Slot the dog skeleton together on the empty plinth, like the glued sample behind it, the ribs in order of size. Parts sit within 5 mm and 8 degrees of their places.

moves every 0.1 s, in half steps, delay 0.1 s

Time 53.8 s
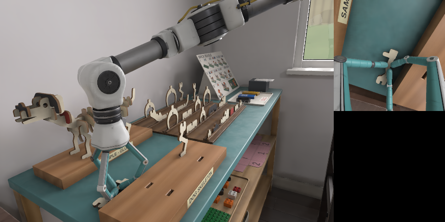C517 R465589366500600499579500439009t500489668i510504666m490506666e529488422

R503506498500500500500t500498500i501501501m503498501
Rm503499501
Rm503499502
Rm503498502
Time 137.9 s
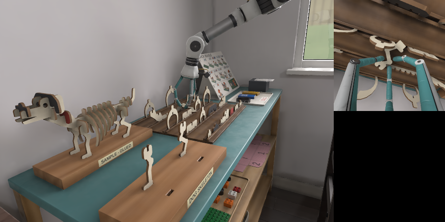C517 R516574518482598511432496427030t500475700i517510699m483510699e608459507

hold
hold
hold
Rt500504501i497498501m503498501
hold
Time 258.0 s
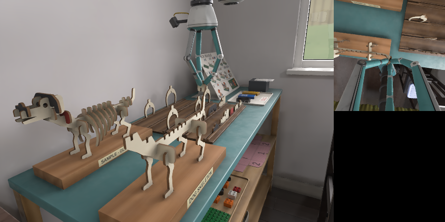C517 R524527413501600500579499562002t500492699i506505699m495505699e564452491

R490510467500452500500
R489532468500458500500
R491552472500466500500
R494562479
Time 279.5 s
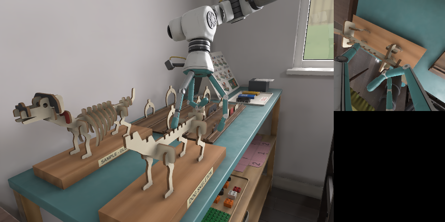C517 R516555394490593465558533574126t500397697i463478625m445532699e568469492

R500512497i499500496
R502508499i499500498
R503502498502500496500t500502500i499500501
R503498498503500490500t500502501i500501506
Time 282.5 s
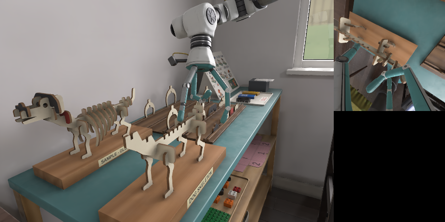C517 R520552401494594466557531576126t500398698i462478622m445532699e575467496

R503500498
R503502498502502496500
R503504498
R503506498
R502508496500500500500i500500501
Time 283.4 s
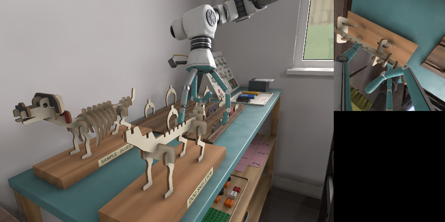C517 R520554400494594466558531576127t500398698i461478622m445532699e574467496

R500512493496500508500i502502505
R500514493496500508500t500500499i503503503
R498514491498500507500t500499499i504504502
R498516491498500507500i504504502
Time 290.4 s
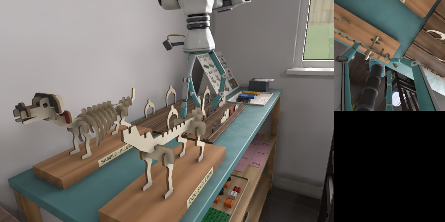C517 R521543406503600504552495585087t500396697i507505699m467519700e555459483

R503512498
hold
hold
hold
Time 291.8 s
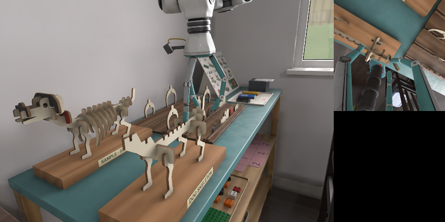C517 R521545406502600503553496585080t500407701i508504700m467519700e555460484

Rt500484494
Rt500485492i500501500
Rt500491494i500502500
Rt500496497
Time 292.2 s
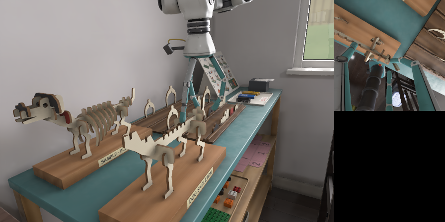C517 R521545406503600504553495585091t500390694i507504699m467519700e555460483

Ri501502501
Ri501502501
hold
Ri501502501
R502496496i501501501
R501496494
R500496493i501500500
R497496492
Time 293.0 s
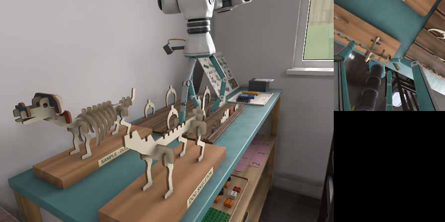C517 R521545406503600504553495585094t500387692i508505700m467519700e554460483

Ri500499499
Ri499498499
Ri498497498
R503498498i497496498
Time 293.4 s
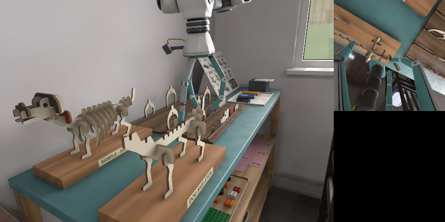C517 R521545405503600504553495585094t500387692i508506700m467519700e554460483

Ri497495498
Ri498495499
Ri499497501
Ri501499502
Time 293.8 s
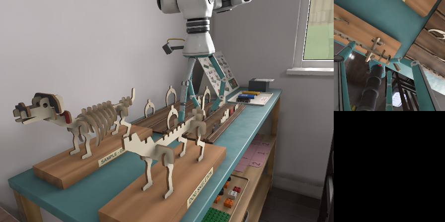C517 R521545405503600504553495585092t500387692i506503698m467519700e554460483

Ri502501502
Ri503502501
Ri503504500
R502492499i500502499
R502486499i499500499
R500476497
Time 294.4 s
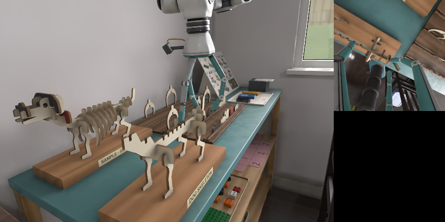C517 R521545405503600504553495585095t500387692i509506700m467519700e554460483

R501472494i499499500
hold
R501486494
hold
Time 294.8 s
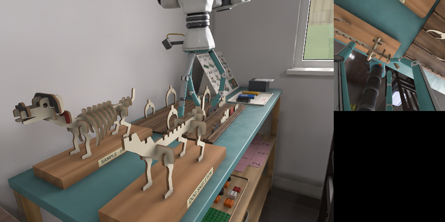C517 R521541405503600504553495585094t500387692i508505700m467519700e554458483

hold
hold
Rt500503502i488493494m486508500
Rt500508504i479488490m479512500
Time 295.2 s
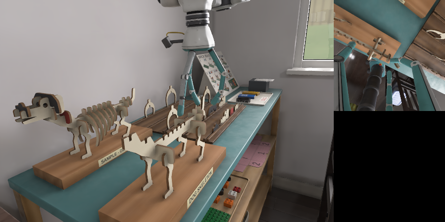C517 R521541405503600504553495585093t500387692i507504700m467519700e554458482

Rt500509504i480488489
Ri481489488
Ri482490487m497502500
Rt500501501i486492488
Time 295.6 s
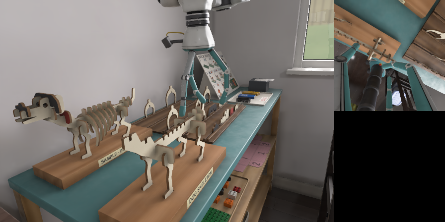C517 R521541405503600504553495585112t500397697i481489685m447531700e554458483

Ri491495490
Ri495497492
Ri497498492
Ri497498492
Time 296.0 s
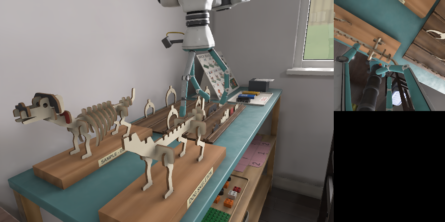C517 R521541405503600504553495585122t500397697i468482671m446531700e554458483

Ri497498492
Ri497498492
Ri498499492
Ri498499492
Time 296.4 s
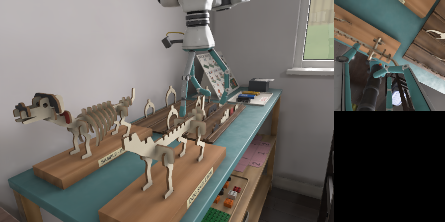C517 R521541405503600504553495585125t500397697i464479660m446531700e554458483

R502500496498502501500i499499492
R501510494489502506500i499499492
R500522490477504510500i499499492
R500530487467504513500i499500492
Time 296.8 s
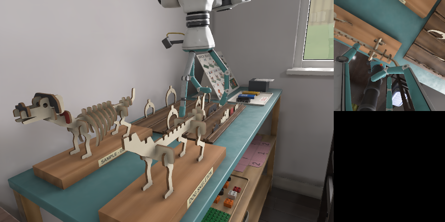C517 R520542404501600501554498584127t500397697i462478649m446531700e554458483

R499534488464504515500i499500492
R499536486462504516500i499500492
R498536484460504517500i500500492
R498536484460504517500i500500492
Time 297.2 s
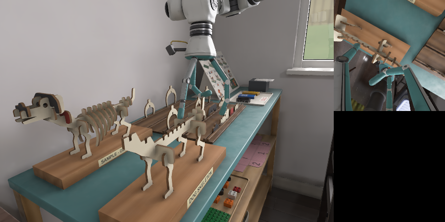C517 R519547401494598482555518582127t500397697i461478638m446531700e564463490

R499536486462504516500i500500492
R500532490474502512500i501500492
R500526493485502506500i501500492
Ri501500494
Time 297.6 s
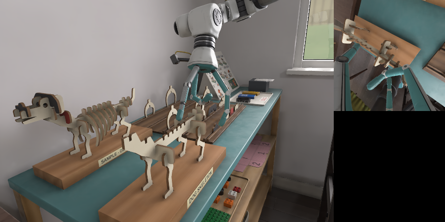C517 R519553398486592464554537575127t500397697i461478627m446531700e575467496

hold
hold
R503500498
hold
hold
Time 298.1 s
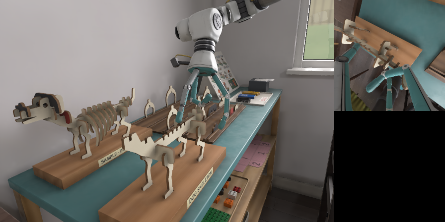C517 R518554398486592463554539575127t500397697i462478623m446531700e576468497

hold
R503500498
R503504498
R503504498502498496500
R503504498502498493500
R503504498504498492500
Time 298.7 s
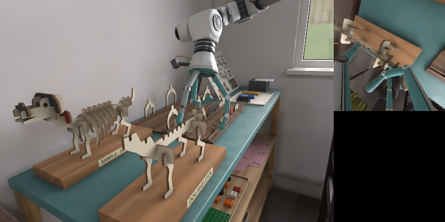C517 R519555398487592463554538575127t500397697i462478623m446531700e576468497

R503506498i500501499
R503508498502500499500
R503510498500500503500t500502500i500502499
R502512499499500506500i500502501
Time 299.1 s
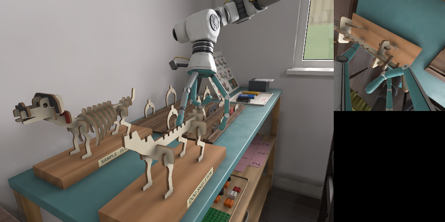C517 R519556398489593464555536576127t500396697i462478620m446531700e575469496

R502512499499498506500t500504501i500502504
R502510499t500505502i501501507
Rt500505502i501501508
R503502498502500496500t500506503i502500509
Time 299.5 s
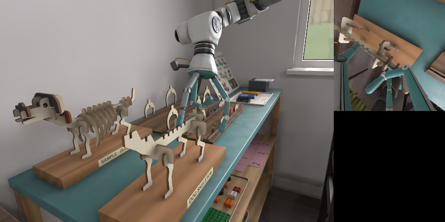C517 R518556398487592463553539576127t500398697i461478622m446531700e576469496

R504498499504502492500i503501508
R504498499t500505503i504501505
R503498498i503502501
R502498499500500503500t500504502i502502494
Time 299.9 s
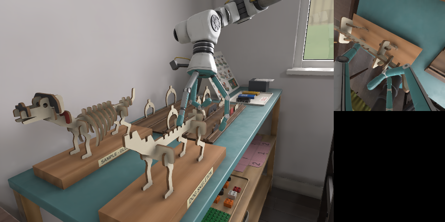C517 R519556398488592463554537575125t500398698i464478627m446531700e575469496

R500496497497500510500i499501491
R500488497i498500493
R500474497498502507500i498499499
R500456497t500502500i499499502
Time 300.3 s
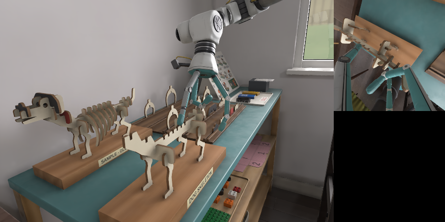C517 R519555398485591462553540575123t500401700i463479619m446531700e577469497

R500444497t500501500i499499503e512476509
R500436497e509472508
R503438498
R503454498
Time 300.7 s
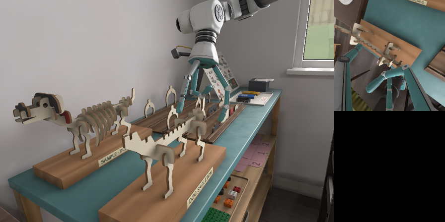C517 R518547398484591462553541574123t500403700i462478622m446531700e578466498

R503472498
hold
hold
hold
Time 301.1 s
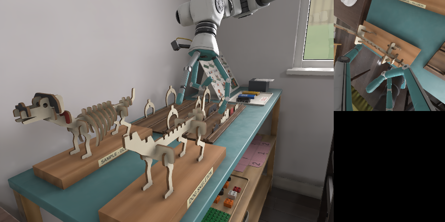C517 R518542398484591462553541574123t500403700i462478622m446531700e578464498

hold
R502488496t500507500i531518563m504498500
R503474500t500512500i553531577m509495499
R503454518502508499500t500511500m509495500
R506440541500518497500t500511500m510494500
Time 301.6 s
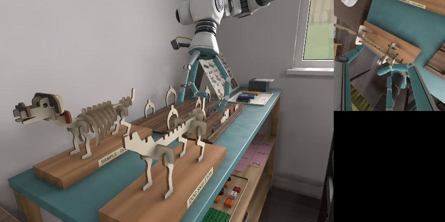C517 R518541398484591461553541574095t500410700i488493682m450529700e578463499

R509450558501530494500t500511500m510494500
R512470566498538491500t500511500m510494500
R513492568499544488500t500511500m510494500
R513504568499548488500t500511500m510494500
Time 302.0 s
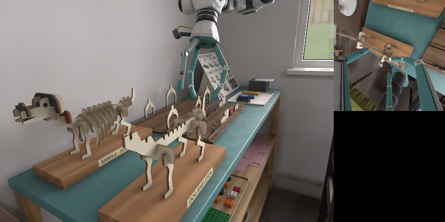C517 R519534406481591464564539566077t500425700i515509699m463521700e586460502

R515510569499548488500t500511500m511494500
R516514568500550490500t500511500m511494500
R518516567500550490500t500511500m511494500
R519518566499550488500t500511500m505497500
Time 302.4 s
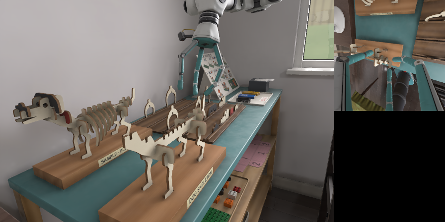C517 R520535418478592468581535547057t500440700i515509699m476514700e596458505

R519520566499548488500t500511500m505497500
R522522566499548488500t500512500
R524522565499548488500t500512500
R525520563499550488500t500512500
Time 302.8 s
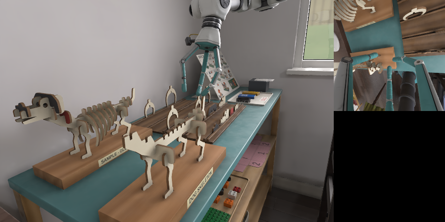C517 R523539429476594474593530523041t500456700i515509699m484509700e605457507

R527520562500550490500t500513500
R526520561502550489500t500513500
R527520559502550489500t500513500
R529520558499548488500t500504498i495497498m506497498
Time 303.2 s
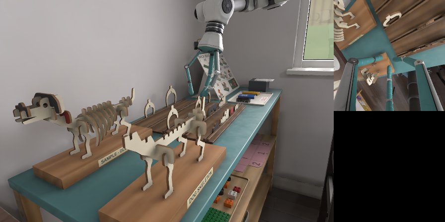C517 R526542440475595480597524497029t500473700i515509699m485509700e612456508

R530522560499548488500t500514495i481489493m520489492
R533522560499548488500t500502500i499499500m502499500
R533520557499550488500t500510498i493495497m507496497
R535520556499550488500t500496502i510506503m490506503
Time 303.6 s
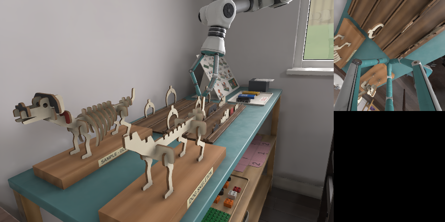C517 R531546450477596486594518471004t500486697i506502696m495502696e619454508

R537520555499550488500t500497502
R538520557500548490500m491505503
R539520555500548490500e539494498
R541522554499550488500e538496497
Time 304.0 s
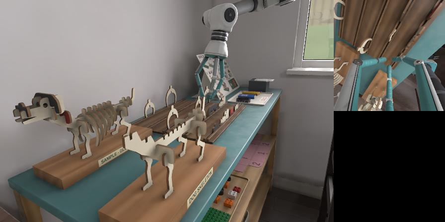C517 R536550460480598491583512446021t500482700i515508699m486508699e625452508

R543520553499550488500
R543520553499550488500
R544520552499548488500
R546522551499548488500
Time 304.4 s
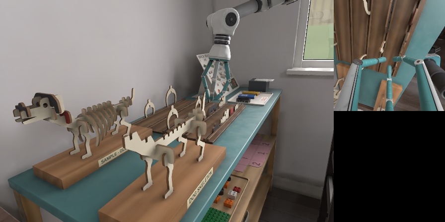C517 R542554469484599495566507425022t500482700i515508699m485508699e630451507

R546520551499548488500
R547520549500550490500
R550520550502550489500
R552522549499550488500
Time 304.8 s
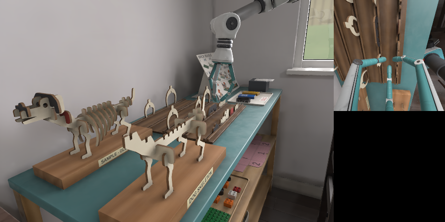C517 R550557478489599498544503410022t500482700i515508699m485508699e635450506

R552524549499548488500
R555524549499548488500
R556526548499548488500e528498494
R555528546500546490500e521498494
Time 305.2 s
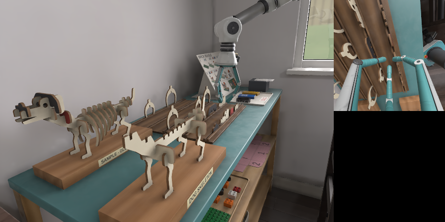C517 R558562487495600499519500402022t500482700i515508699m485508699e638448506

R550534540500532493500e516500495
R540534530
R526526518
hold
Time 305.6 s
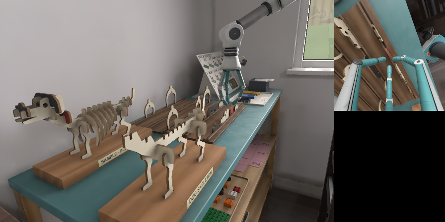C517 R566567494500600499499499400022t500482700i515508699m485508699e642447505

hold
hold
hold
R502506499
R503514500502502499500
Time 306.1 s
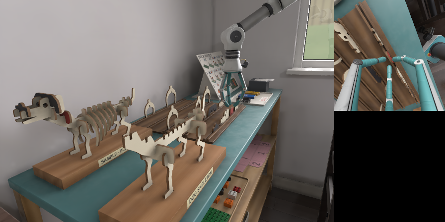C517 R568569495500600499498499400022t500482700i515508699m485508699e642447505

R503522500
R502526499
R503524498
R505520496
